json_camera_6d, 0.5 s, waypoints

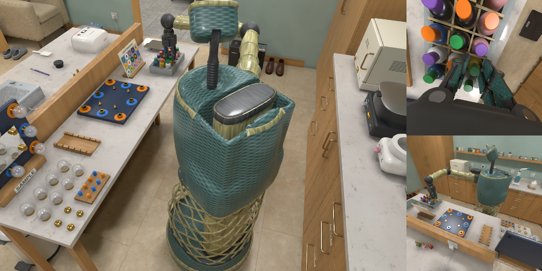R -210 -502 1818, -2 71 70, 96 21 -19, 31. Base. Camera 1015, 2 -71 -70
{"arm": {"position": [-0.210, -0.502, 1.818], "rotation": [0.281, -0.670, 0.688, 0.960, 0.211, -0.186], "gripper": 0.031}, "base": [0.000, 0.000, 0.000]}

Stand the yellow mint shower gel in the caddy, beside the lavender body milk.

{"arm": {"position": [-0.209, -0.523, 1.801], "rotation": [0.288, -0.664, 0.690, 0.957, 0.222, -0.186], "gripper": 0.030}, "base": [0.000, 0.000, 0.000]}
